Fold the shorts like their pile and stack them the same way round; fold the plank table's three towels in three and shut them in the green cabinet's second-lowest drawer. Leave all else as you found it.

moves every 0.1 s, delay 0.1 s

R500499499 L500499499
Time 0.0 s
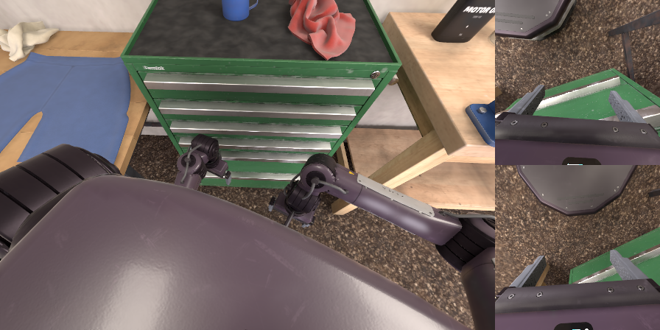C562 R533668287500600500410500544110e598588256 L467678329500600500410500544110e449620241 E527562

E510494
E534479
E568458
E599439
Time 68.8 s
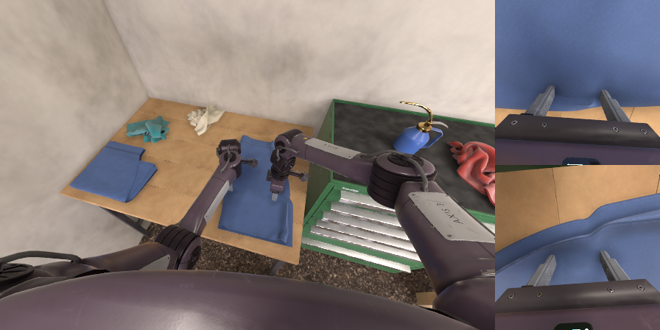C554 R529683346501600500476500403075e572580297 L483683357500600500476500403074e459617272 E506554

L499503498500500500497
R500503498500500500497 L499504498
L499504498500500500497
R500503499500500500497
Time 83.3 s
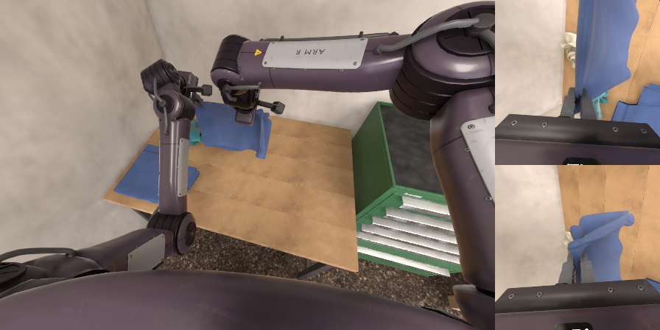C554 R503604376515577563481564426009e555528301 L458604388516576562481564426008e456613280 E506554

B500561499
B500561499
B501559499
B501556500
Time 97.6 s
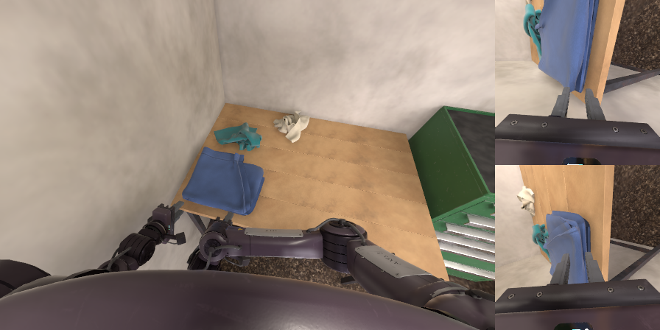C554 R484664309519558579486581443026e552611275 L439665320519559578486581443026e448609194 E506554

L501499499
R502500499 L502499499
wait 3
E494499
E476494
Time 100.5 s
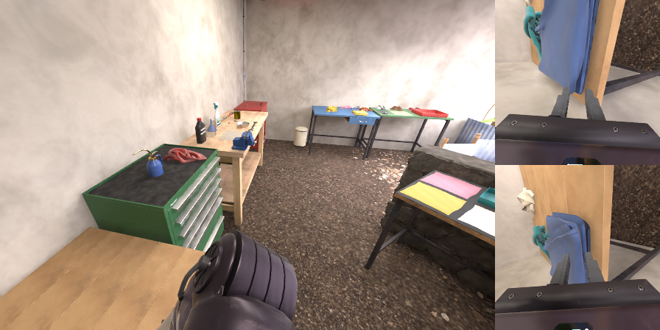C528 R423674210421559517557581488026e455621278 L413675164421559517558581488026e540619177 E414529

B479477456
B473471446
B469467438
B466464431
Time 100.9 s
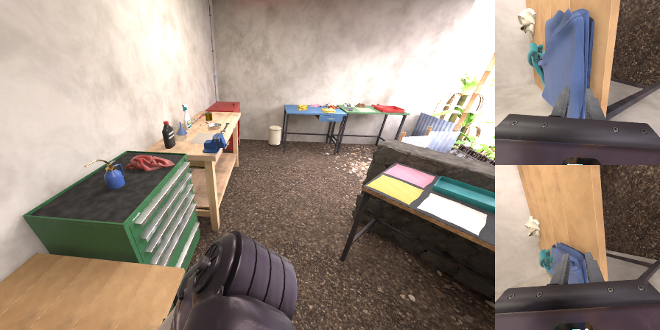C528 R423674210421558517557581488026e453621276 L414674165421559517558581488026e540618176 E414529

B464463428
B464464428
B466466431
B469468437
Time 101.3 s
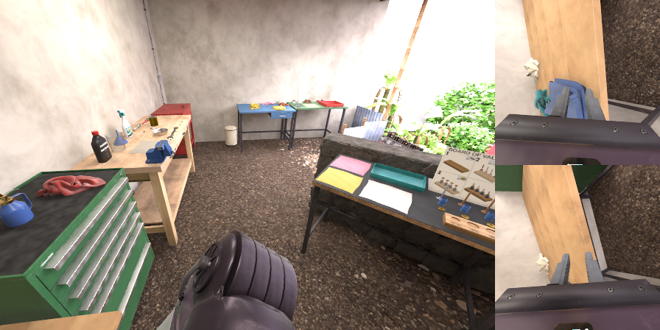C528 R423674209421558517557581488026e452621274 L413674164421559517558581488026e539619174 E414529

B473472446
B479477456
B485483468
B492490481
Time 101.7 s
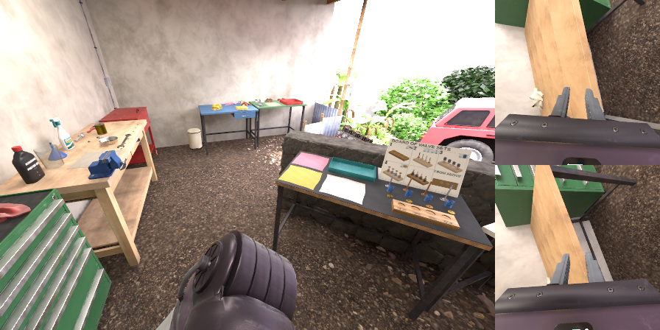C528 R422674209421558517557581488026e452621275 L413674163421559516558581488026e538619175 E414529

hold
B503499496
B506496492
B509492486
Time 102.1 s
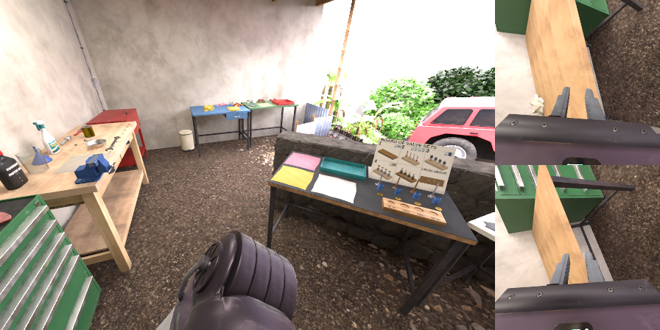C528 R422674210421558517557581488026e454621278 L413674164421559517558581488026e539619177 E414529

B512489480
B516487474
B519484469
B521481465
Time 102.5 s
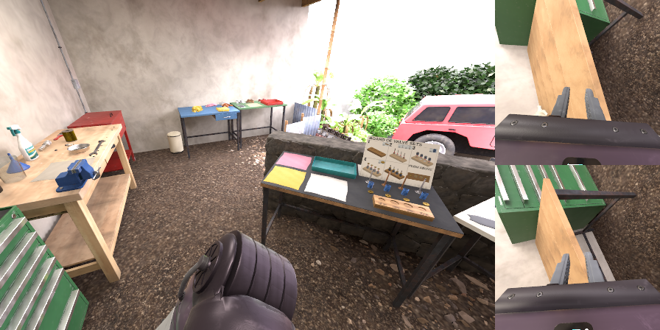C528 R422674210421558517557581488026e454621277 L413674164421559517558581488026e540619176 E414529

B524479460
B527477455
B530474450
B532471446
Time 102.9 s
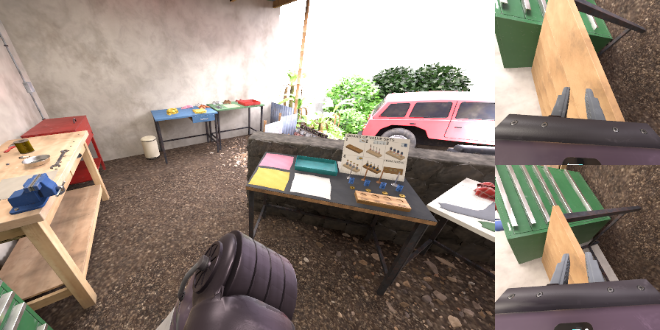C528 R422674210421558517557581488026e455621276 L413674164421559517558581488026e541619176 E414529

B534469442
B537467438
B539465435
B540463431
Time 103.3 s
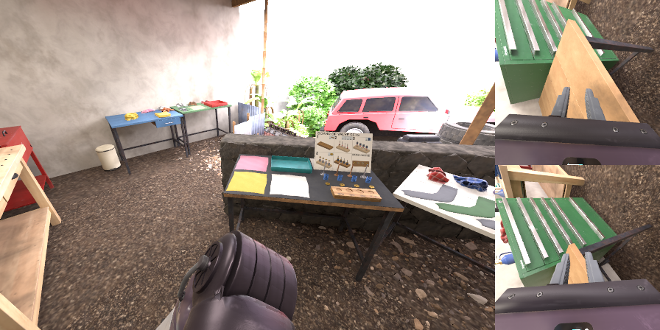C528 R422674210421558517557581488026e455621275 L413674164421559517558581488026e542619176 E414529

B542461428
B544459426
B545458424
B546457421
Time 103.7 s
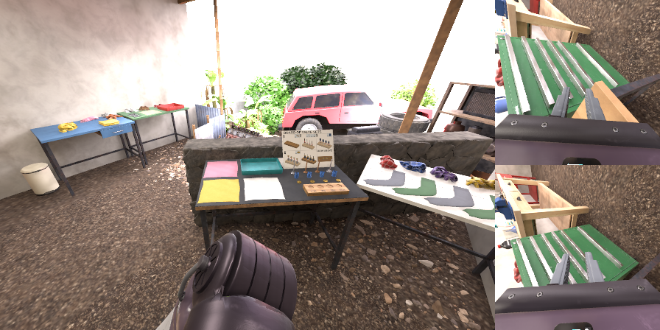C528 R422674210421558517557581488026e456621275 L413674165421559517558581488026e543619176 E414529

B547456419
B547456418
B548455417
B549454416
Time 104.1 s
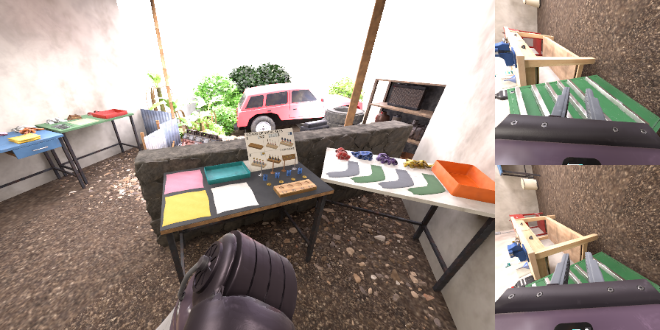C528 R423674210421558517557581488026e456621275 L413674164421559517558581488026e544619175 E414529

B549454416
B549454416
B549454416
B548454417
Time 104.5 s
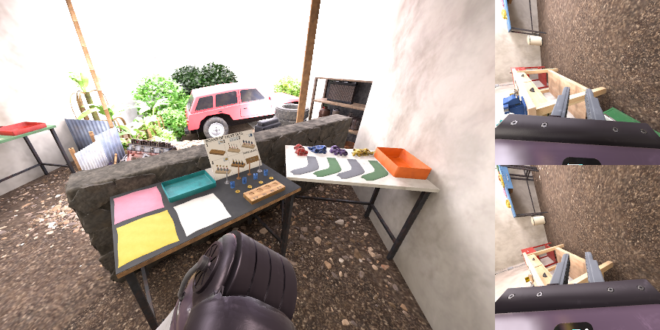C528 R423674210421559517557581488026e456621274 L413674164421559517558581488026e544619175 E414529

B547455417
B547456419
B546457421
B545458423
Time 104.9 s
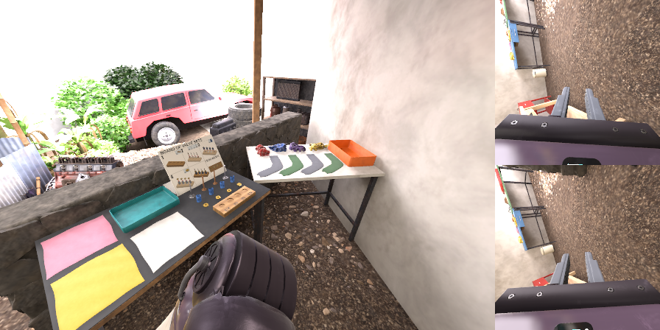C528 R423674210421558517557581488026e456621274 L413674164421559517558581488026e544619175 E414529

B544459425
B542461428
B541463431
B539465434
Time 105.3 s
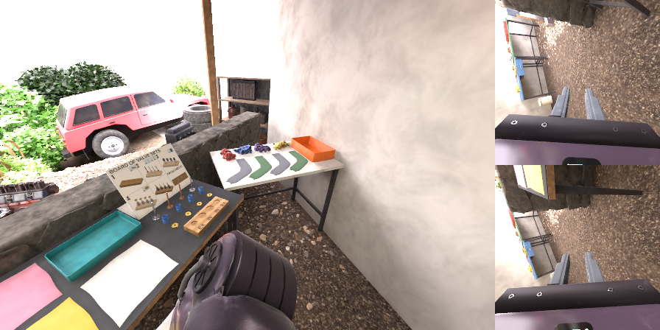C528 R423674210421559517557581488026e456621275 L414674164421559517558581488026e543619175 E414529

B537466437
B535468441
B533471445
B530474449
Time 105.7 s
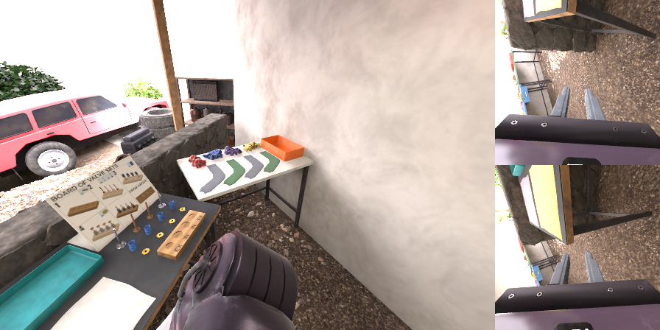C528 R423674210421559517557581488026e456621275 L414674164421559517558581488026e543619175 E414529

B527476454
B525478459
B522481464
B519484468
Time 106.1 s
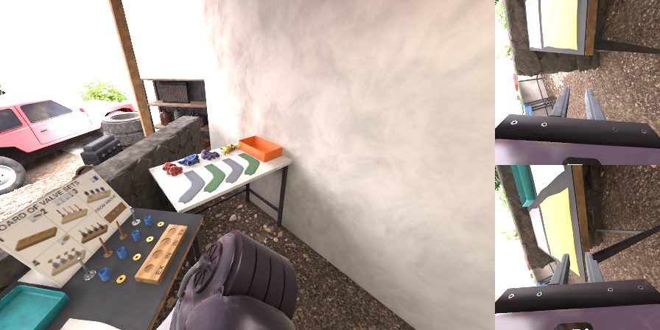C528 R423674210421558517557581488026e456621276 L413674164421559517558581488026e541619175 E414529

B516486473
B513489479
B510492484
B507495489
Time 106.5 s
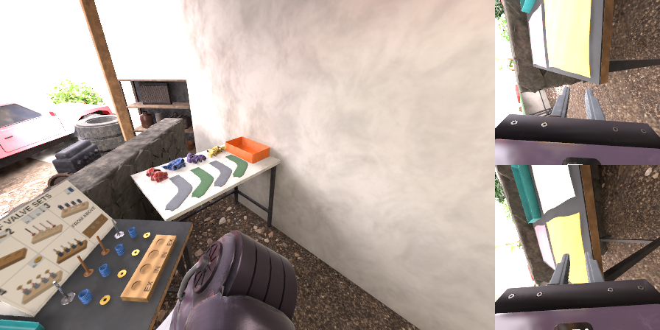C528 R423674209421559517557581488026e455621277 L413674164421559517558581488026e540619175 E414529

B503497495
hold
hold
hold
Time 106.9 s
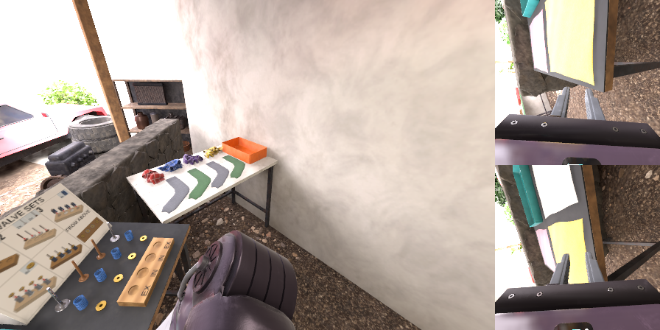C528 R423674210421558517557581488026e455621278 L413674164421559517558581488026e539619176 E414529

hold
hold
hold
hold
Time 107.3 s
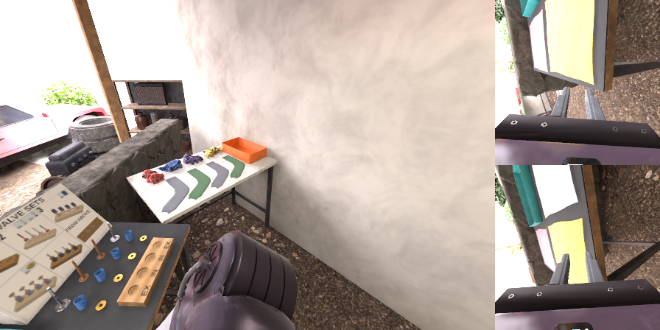C528 R422674210421558517557581488026e455621278 L413674164421559517558581488026e539619176 E414529

hold
E502500
E516503
E541509
E571517
E601524
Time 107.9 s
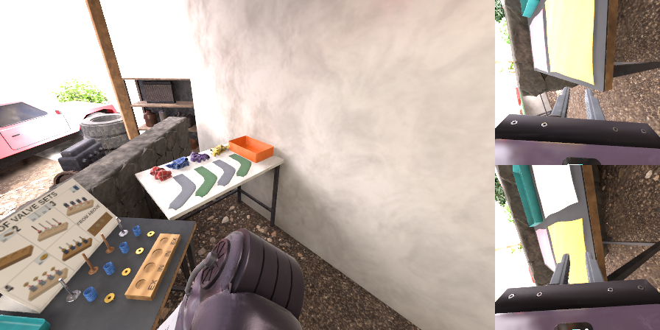C529 R421673215422558522556581484026e458621281 L409674170422559522557581484026e536619174 E418529

E627530
E645534
E655536
E656536
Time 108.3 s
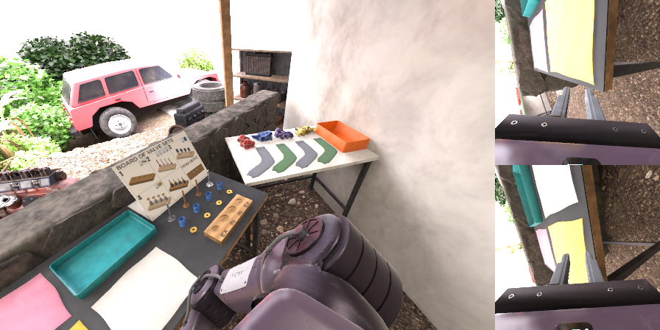C536 R425671255442558557542581459026e489618295 L393671222443559557542581459026e505616164 E447536

E648534
E631531
E606525
E576518
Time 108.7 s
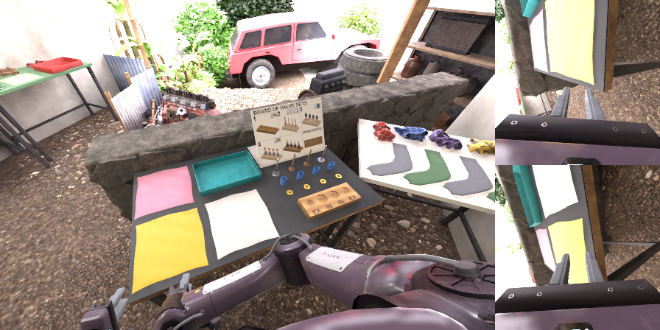C545 R458667296490558581508581442026e533615289 L411668290489559580508581441026e465613175 E485545

E543510
hold
hold
hold
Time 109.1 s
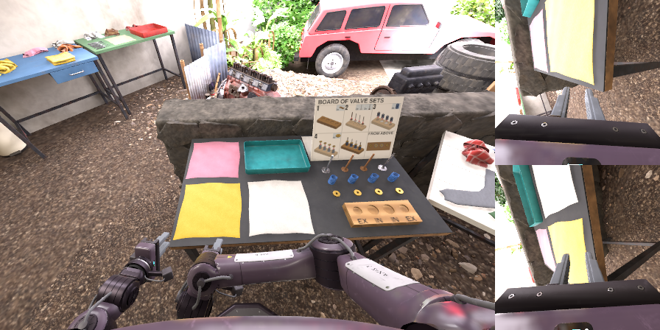C548 R476666306511558580493581442026e547613279 L430667311510559580492581441026e452611187 E500549

hold
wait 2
E498500
E482496
E453488
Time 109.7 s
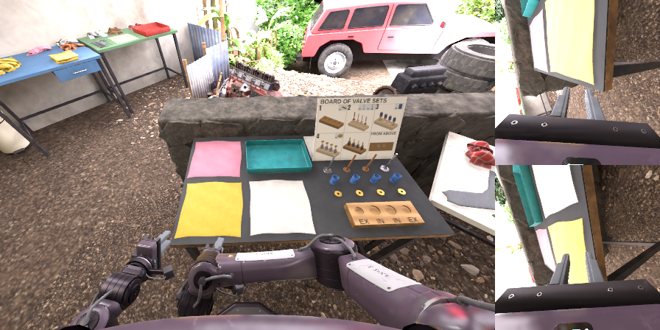C548 R476666306511558580493581442026e547613279 L430667311510559580492581441026e452611187 E500549

E419480
E390472
E370468
E364466
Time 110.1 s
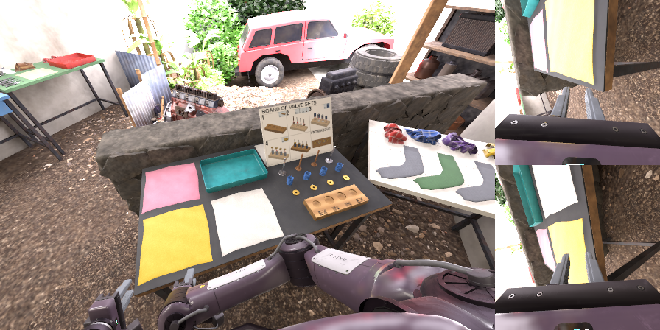C543 R451668292482558579513581443026e527615291 L406669281482559579513581442026e470613172 E479543

E372468
E394473
E426481
hold
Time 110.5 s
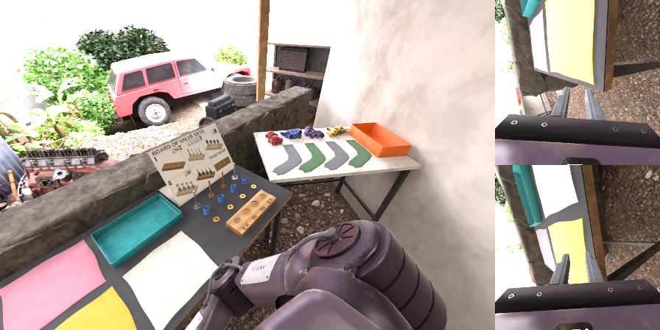C535 R426671257444558559541581458026e491618295 L393671224444559558541581458026e504616164 E448536

hold
hold
hold
hold
hold
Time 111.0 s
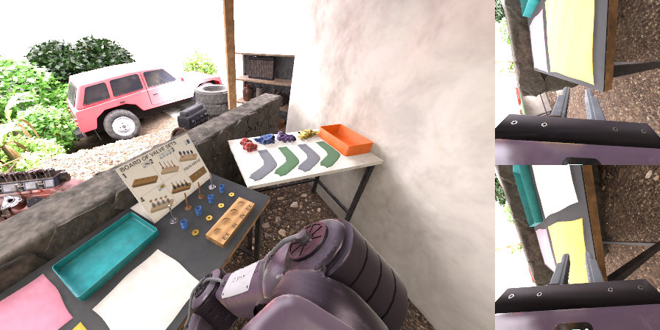C534 R423672249439558553544581462026e485619294 L393672214439559553545581462026e510617164 E443534

hold
E506503
E526512
E557526
E590541
E617553
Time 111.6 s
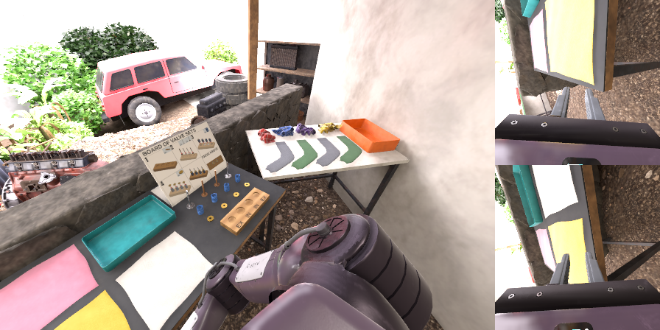C538 R427670261447558561538581456026e495617296 L393671230447559561539581455026e500615164 E451538

E633560
E635561
E623555
E598544
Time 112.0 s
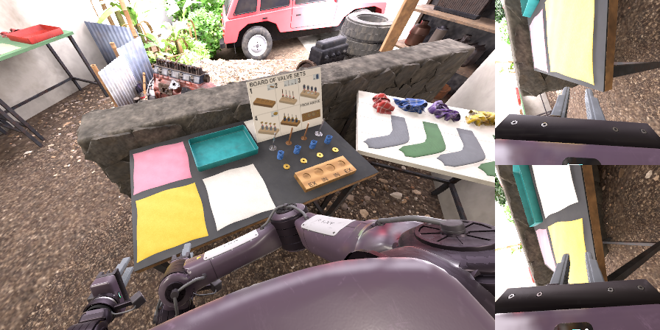C553 R456665297488558580509581442026e532612291 L410665290488559580509581442026e466610176 E484553

E563528
hold
hold
hold
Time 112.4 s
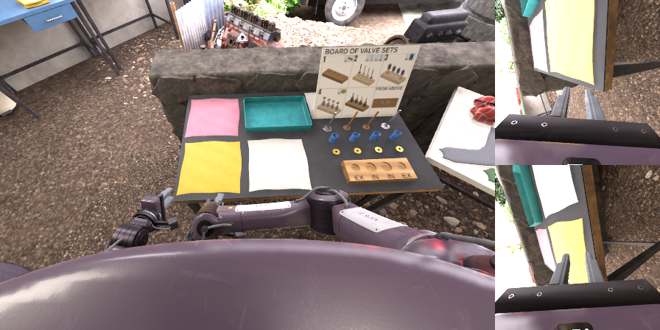C560 R476662309511558580493581442026e547610282 L430663314510559580492581441026e452608190 E500560

hold
hold
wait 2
B503504501
B511513503
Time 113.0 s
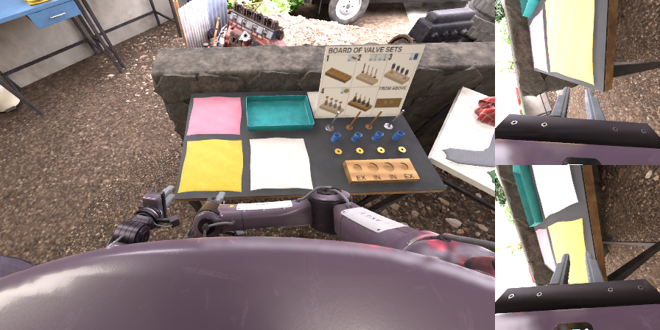C560 R477662309511558580492581442026e547610281 L431663315511559580492581442026e452607190 E500560

B521525505
B530535506
B534541508
B536542509
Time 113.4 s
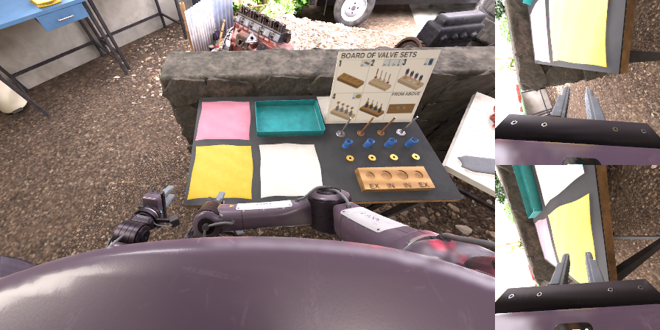C560 R476662309511558580492581442026e549609280 L430663315511559580492581442026e453608189 E500560

B534540508
B528534506
B520525505
B511513503
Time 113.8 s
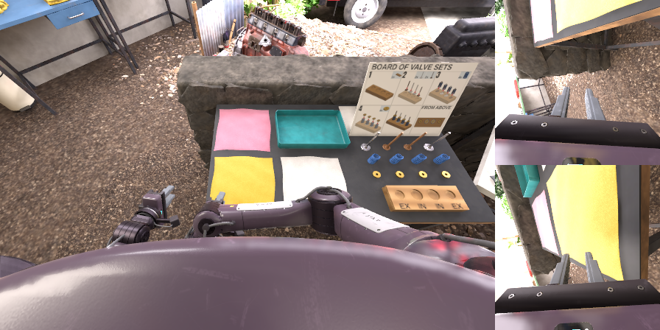C560 R478663308512559580492581442026e550609279 L431663314511559580492581441026e455607188 E500560

hold
hold
hold
hold
